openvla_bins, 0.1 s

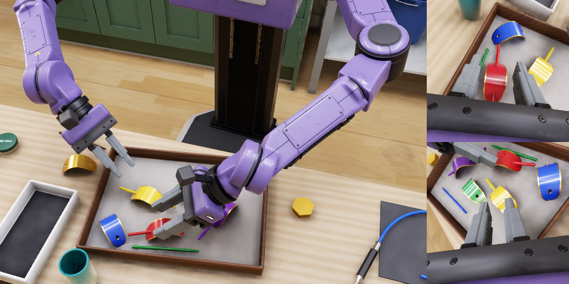R -178 48 847, 61 76 21, -74 65 -18, 22. L -96 143 799, -78 49 40, -14 -75 64, 47. Camera 768, 0 -64 -77

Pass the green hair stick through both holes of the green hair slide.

128 126 127 124 117 120 59 130 130 127 128 129 131 28
